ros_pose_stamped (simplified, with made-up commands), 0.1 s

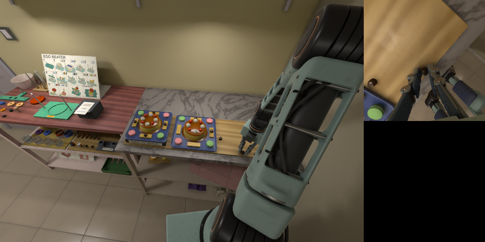R 376 -235 41, -1 0 -100, -76 -65 0, 19. Base. Camera 0 127 695, 69 -7 -73, -10 -99 0
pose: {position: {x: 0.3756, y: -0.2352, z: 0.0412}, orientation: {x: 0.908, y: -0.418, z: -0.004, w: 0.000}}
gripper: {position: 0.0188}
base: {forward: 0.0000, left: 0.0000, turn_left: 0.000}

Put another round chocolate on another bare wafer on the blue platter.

pose: {position: {x: 0.3817, y: -0.2142, z: 0.0581}, orientation: {x: 0.908, y: -0.418, z: -0.004, w: 0.000}}
gripper: {position: 0.0180}
base: {forward: 0.0000, left: 0.0001, turn_left: 0.000}
